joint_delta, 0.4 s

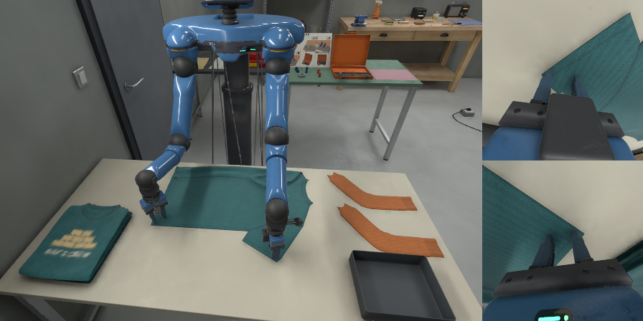R joints 5 29 76 0 -106 129, 603 -258 18, 0 0 -100, 72 -69 0, 35. L joints 2 56 27 0 -83 -79, 711 235 18, 0 0 -100, -97 -23 0, 40. Torso joints 586. Base. Camera 1298 203 907, -78 -11 -62, -12 99 -3

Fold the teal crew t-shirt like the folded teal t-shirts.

R500500495500505500500 L500504485500511500500 B500500500
